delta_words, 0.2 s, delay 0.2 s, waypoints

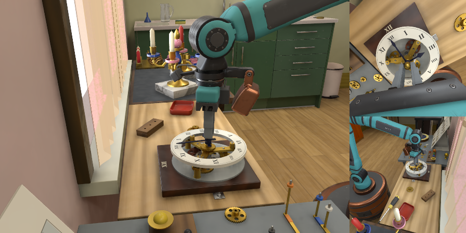R 75 312 635, 0 100 0, 24 0 97, 17. Camera 417, -1 39 92, 100 3 0

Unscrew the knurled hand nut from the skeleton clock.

R left 1 away 1 cw 1 open 7
